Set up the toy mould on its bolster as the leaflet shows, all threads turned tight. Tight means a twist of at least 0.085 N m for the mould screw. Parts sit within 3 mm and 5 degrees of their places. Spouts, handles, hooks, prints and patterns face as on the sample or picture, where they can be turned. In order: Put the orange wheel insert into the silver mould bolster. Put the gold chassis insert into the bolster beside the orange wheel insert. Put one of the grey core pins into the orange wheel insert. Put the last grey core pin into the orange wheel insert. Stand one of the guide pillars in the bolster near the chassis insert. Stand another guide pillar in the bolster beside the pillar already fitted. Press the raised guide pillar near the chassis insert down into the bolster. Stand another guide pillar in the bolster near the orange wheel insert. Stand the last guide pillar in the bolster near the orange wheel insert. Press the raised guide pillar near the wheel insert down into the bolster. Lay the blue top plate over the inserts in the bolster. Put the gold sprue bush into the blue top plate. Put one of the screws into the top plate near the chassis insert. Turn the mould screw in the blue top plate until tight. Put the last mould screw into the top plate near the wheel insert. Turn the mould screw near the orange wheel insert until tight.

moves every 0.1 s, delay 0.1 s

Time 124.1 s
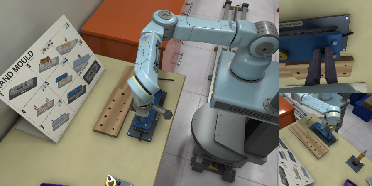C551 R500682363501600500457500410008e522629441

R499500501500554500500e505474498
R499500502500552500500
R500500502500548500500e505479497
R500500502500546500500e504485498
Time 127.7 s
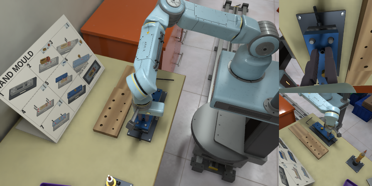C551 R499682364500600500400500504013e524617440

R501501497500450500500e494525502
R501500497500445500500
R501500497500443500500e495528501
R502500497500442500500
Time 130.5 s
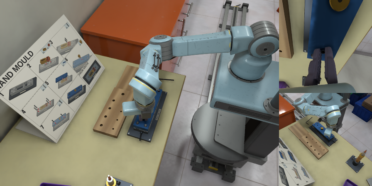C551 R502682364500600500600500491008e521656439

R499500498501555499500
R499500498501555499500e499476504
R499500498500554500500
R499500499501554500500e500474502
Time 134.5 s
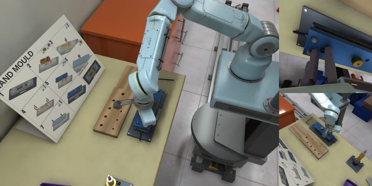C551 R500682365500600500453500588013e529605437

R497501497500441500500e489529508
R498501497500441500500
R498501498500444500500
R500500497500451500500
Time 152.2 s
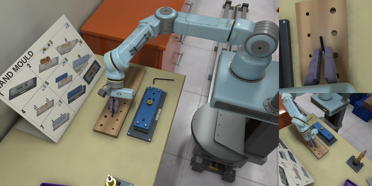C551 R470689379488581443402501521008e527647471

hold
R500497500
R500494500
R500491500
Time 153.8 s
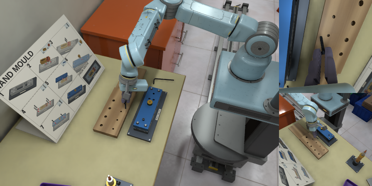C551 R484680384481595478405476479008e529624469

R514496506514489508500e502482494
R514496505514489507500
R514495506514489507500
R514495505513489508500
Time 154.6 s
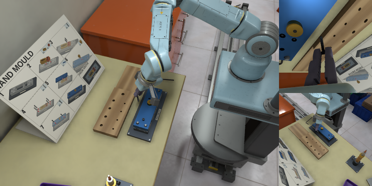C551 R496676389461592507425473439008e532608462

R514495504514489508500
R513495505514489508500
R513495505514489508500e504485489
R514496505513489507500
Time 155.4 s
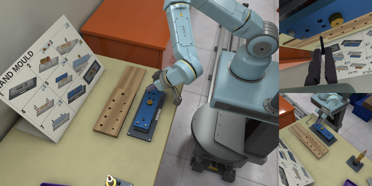C551 R508672393436573524456491411008e536593451

R512498503512491507500
R509502502509493505500
R505505501505496503500
R502506501502498501500
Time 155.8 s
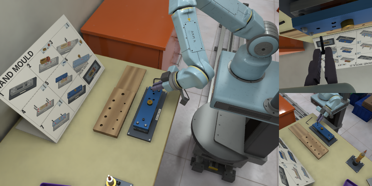C551 R511672394428564526466500406008e536592446

R501505500
R500503500
hold
hold
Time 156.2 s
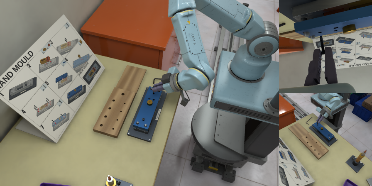C551 R512674394428564526467500406008e536592445

hold
R500502500
R501505500499500500500
R501506500
R500505501
R500505500
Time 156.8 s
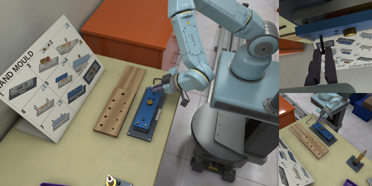C551 R512676394428564525467500406008e535594445

R500505500e496507501
R500505500
R500505500
R500505500
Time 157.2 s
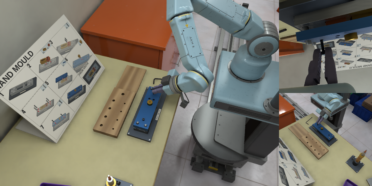C551 R512678395428564525467500406008e534596445

R500505500
R500506500
R500505500
R500503500
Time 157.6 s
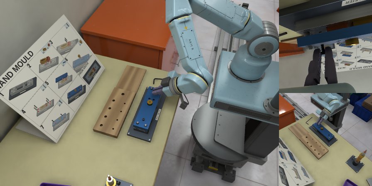C551 R512680394428564525467500406008e533598444

hold
hold
hold
R500500500500500499510
R500500500499500500508
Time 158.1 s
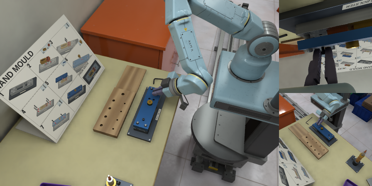C551 R512681394428565525467500406008e533598444

hold
R500500500500500500500
hold
R499499499
R499498498
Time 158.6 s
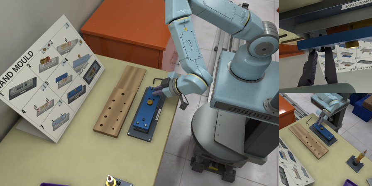C551 R512681394428565525467499406016e533598444

hold
hold
hold
R500500500499500496497
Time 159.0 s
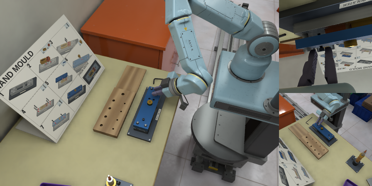C551 R512680394428565525467499406016e533598444

R500500500497500492500e499506518
R500501501496500487500
R500501501495500484500
R499500500494500483500e500514531
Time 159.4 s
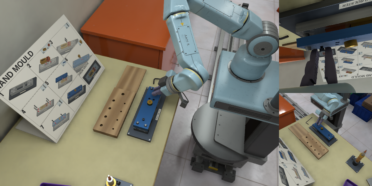C551 R512680394441578521466500406013e533600453

R500501500493500482500
R500501501494500482500
R500500500494500482500
R499501500494500482500e499518520
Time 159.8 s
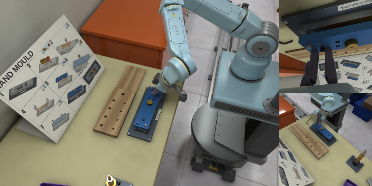C551 R512681394464592513466500406013e533606464

R499501501494500482500
R500501501494499482500
R500500500494499483500
R500501500495500485500e498514508
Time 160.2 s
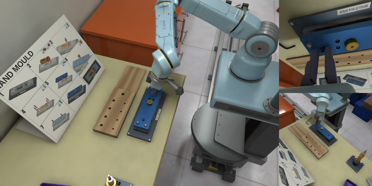C551 R511681394490599504467500406013e533613470

R500500500496500489500
R500500500498500495500
hold
hold
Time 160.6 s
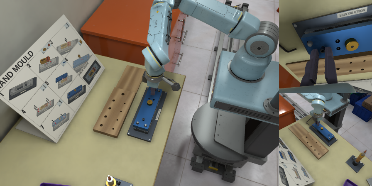C551 R511681394499600500467500406013e532616471

R500502501500500500487
R501502501500504500500
R501502501500522500500e502491498
R500501501500541500500
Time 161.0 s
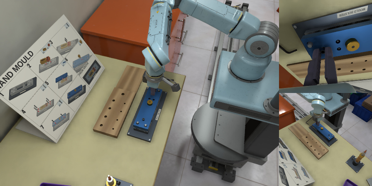C551 R511681394499600500454500411009e533614471

R500501502500551499500e507473492
R500501502500553499500
R500501502500553500500e508473489
R501501502500553500500
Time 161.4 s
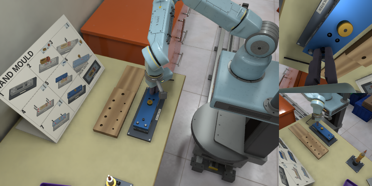C551 R511681395499600500406499467007e536602467

R501501501500553500500e509474487
R501502501500553500500
R502502501499552500500
R502502501499552500500e511477483
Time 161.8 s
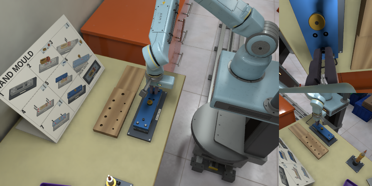C551 R511681396499600500410499544007e540590460

R502502501500552499500
R502502501500553499500e510479480
R503502500500553500500
R503502500500552500500e510481478
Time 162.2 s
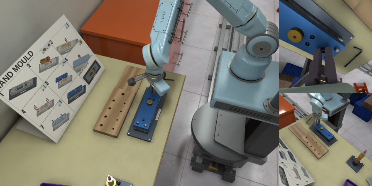C551 R512681396500600500468500595007e545581452

R503502500500552500500
R503502499500553500500
R503502499500553500500
R503502499500553500500e509489477
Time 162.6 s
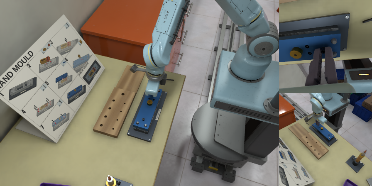C551 R512681396499600500544500590007e550574442

R503502499500553500500
R502502498500549500500
R502502499501530499500
hold
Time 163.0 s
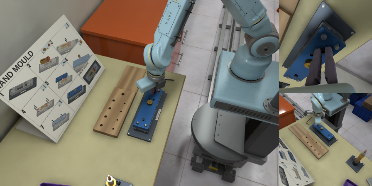C551 R513681396499600500589501545007e553570434

R501502500500502500500
R501502500500500500500
hold
R502502500500499499510
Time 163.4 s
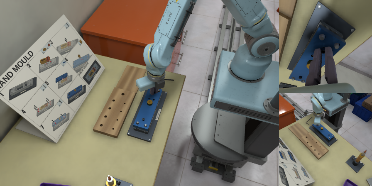C551 R513681396499600500590501543007e553570434

R502502500500499499506
R503501501500496500500e497503508
R501501502500480500500e493508518
R499501502500463500500
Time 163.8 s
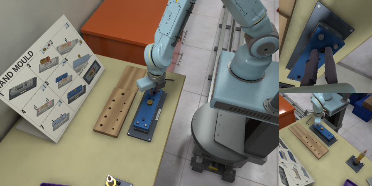C551 R513681396499600500584501554013e552571437

R498501502500453500500
R498500501500446500500
R497500502500443500500e487518528
R497500501500442500500
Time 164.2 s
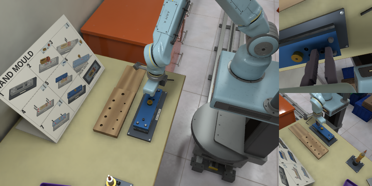C551 R513681397499600500523500597013e548577448

R497500501500442500500e486523527
R497500499501442500500
R497501499501442500500e487527523
R498501498500442499500
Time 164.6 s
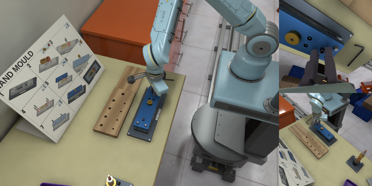C551 R511681397499600501440499580013e542587458

R498500498500446499500
R498500497500452500500
R499501497500456500500
R500501498500452500500
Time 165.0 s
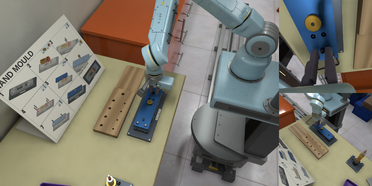C551 R511682396500600500402500517013e538597465

R500500497500446500500e490527512
R500500497500443500500
R501501497501442500500e490531510
R502500498501442501500
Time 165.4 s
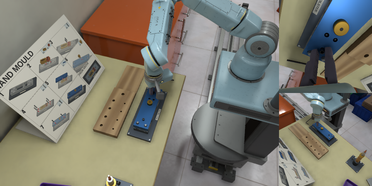C551 R511681395500600500421500439013e534609469

R502500498500442500500e492532508
R503500498500442500500e492534507
R503501499501443500500e493533506
R503501500501442500500
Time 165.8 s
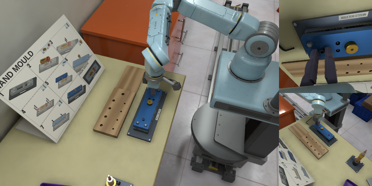C551 R512681394500600500496500400013e531623473

R503501500500442500500e495531502
R503500501500442500500e496532503
R503500502500443500500e497531502
R503500502500443501500e498532501
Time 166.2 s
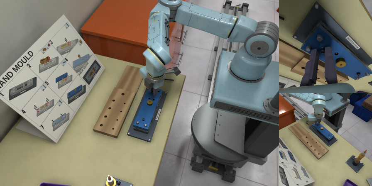C551 R513681394500600500574500432013e529637474

R502501502500444501500
R501500501501462500500e498520498
R500500501500484500500
R500501500500497500500
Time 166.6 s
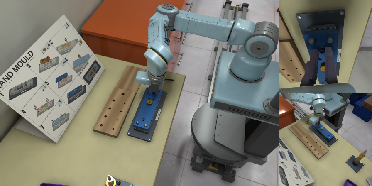C551 R514681395499600500598501482013e528646473

hold
R500499500500501500486
R499499501
R498499500500502500500
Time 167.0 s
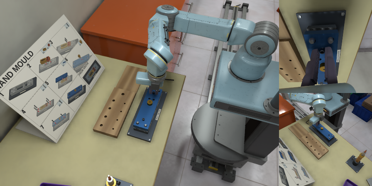C551 R513682395499600500598501482009e528646474

R499499499500518500500
R498499498500539500500e501477501
R498499498500551500500e502472502
R498499499500554500500e503470501
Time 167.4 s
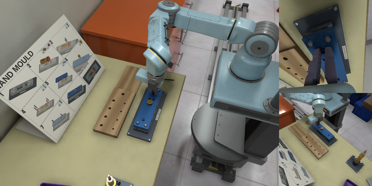C551 R513682395500600500579500438008e529638474

R498499499500554500500e503470499
R498499499500555500500
R497499500500554500500e504469496
R497499500500554500500
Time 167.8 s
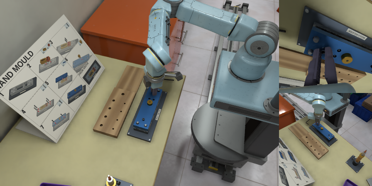C551 R512682394500600500510501400008e530625473

R498499501500554500500e506470496
R498499501500554500500
R498499501499554500500e507472493
R499499502500554500500
